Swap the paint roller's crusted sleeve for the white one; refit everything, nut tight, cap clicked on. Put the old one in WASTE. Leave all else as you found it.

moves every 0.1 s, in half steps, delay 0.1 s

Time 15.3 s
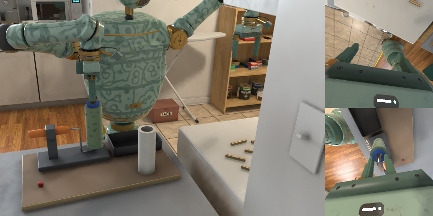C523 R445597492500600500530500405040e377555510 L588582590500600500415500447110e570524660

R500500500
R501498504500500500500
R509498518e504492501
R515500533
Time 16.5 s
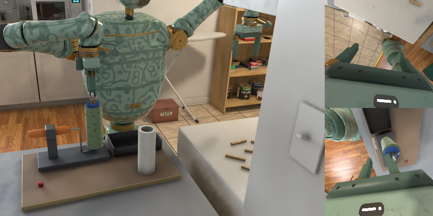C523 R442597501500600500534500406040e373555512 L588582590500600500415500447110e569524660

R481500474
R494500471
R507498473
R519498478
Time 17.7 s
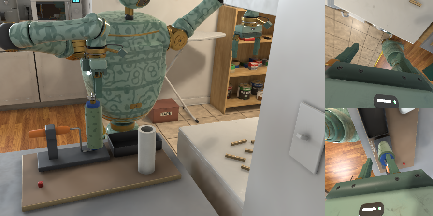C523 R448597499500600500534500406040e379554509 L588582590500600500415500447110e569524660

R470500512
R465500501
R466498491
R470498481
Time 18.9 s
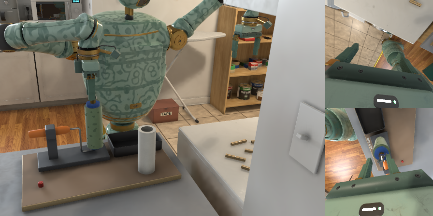C523 R445597494500600500534500406040e376555511 L588582590500600500415500447110e569524660

R518500528
R506500529
R491498527
R479498522
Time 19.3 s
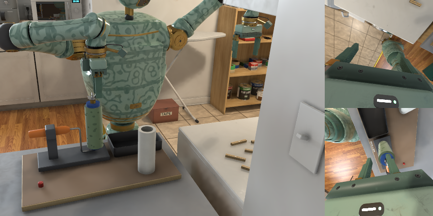C523 R448597499500600500534500406040e379554509 L588582590500600500415500447110e569524660

R470498512
R465498501
R464500491
R470500481
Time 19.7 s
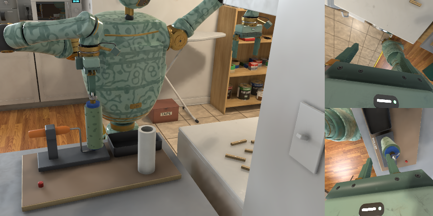C523 R442596501500600500534500406040e373555512 L588582590500600500415500447110e569524660

R481498474
R492498471
R507498473
R519500480
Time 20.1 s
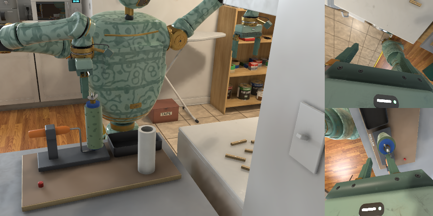C523 R438596496500600500534500406040e370556513 L588582590500600500415500447110e569524660

R528500490
R535500499e530482490
R534498511e526486491
R529498521
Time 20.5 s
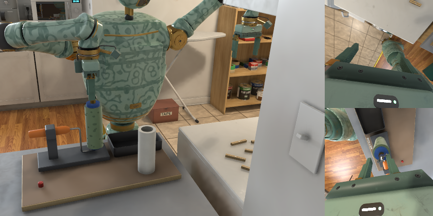C523 R445596494500600500534500406040e376554511 L588582590500600500415500447110e569524660

R518500526
R506500529
R491498529
R480498524
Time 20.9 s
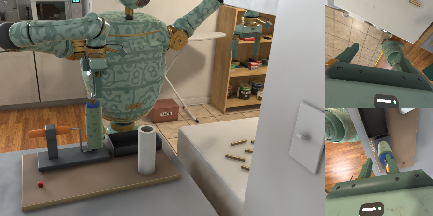C523 R448596499500600500534500406040e378553510 L588582590500600500415500447110e569524660

R470498512
R465498501
R466498491
R470498481
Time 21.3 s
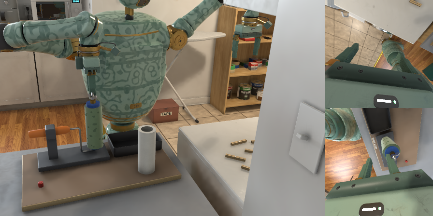C523 R442596501500600500534500406040e373555512 L588582590500600500415500447110e569524660

R481500474
R492500471
R507498473
R519498480
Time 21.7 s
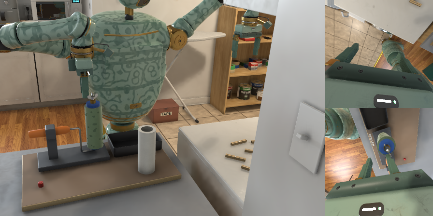C523 R438596496500600500534500406040e370556513 L588582590500600500415500447110e569524660

R528500490
R532500497
R521500501
R507498502
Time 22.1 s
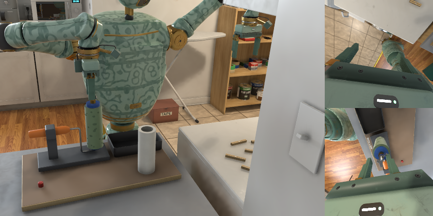C523 R445596494500600500534500406040e376554511 L588582590500600500415500447110e569524660

hold
hold
hold
hold
R502500493
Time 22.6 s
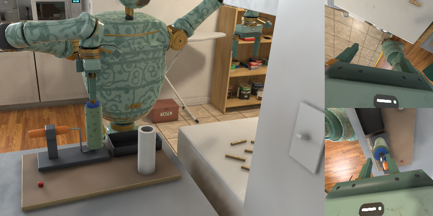C523 R445596494500600500534500406040e376554510 L588582590500600500415500447110e569524660

R503500487500500500488
R504500491
R501500498
hold
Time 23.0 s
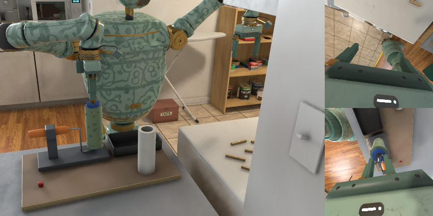C523 R446596492500600500534500406028e377554510 L588582590500600500415500447110e569524660

R499500502500500500472
hold
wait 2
R500498500
R500494500
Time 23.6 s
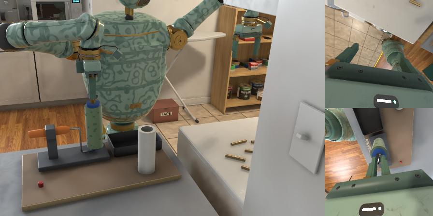C523 R445596492500600500534500406012e377554510 L588582590500600500415500447110e569524660

R500490500
hold
hold
hold
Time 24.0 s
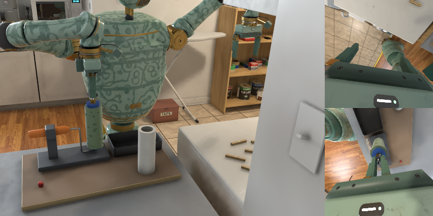C523 R445595492500600500534500406012e378553510 L588582590500600500415500447110e569524660

R499476502
R499454502
R501448502
R499452496
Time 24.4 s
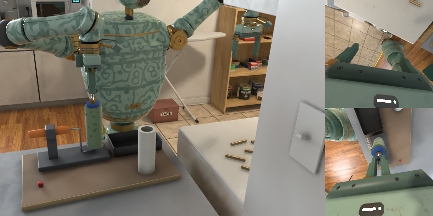C523 R445590492500600500534500406012e378551511 L588582590500600500415500447110e569524660

R491470482498502501500
R480490466498506501500
R467502441500512500500
R459508420500514500500
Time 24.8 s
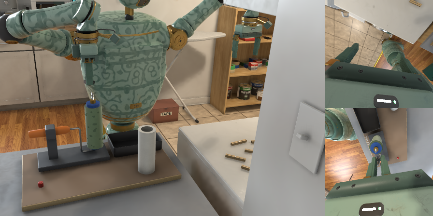C523 R443583488500600500532500405012e379548512 L588582590500600500415500447110e569524660

R456526415498516501500
R456544415498520501500
R462564428498520501500
R468584442498518501500
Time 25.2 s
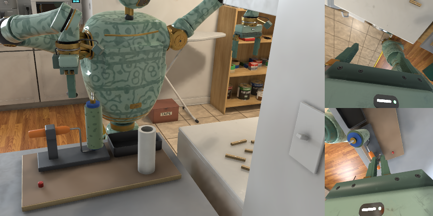C523 R434589470500600501519500402012e378551511 L588582590500600500415500447110e569524660

R478596456498518501500
R482602465498516501500
R483604469498516499500
R486604471499516498500
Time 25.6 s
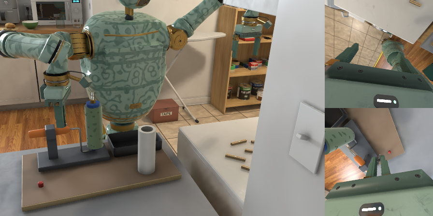C523 R428609459499600500506500400012e377560508 L588582590500600500415500447110e569524660

R486606473499516498500
R486606473498516499500
R487600477498516501500
R491594482498512501500
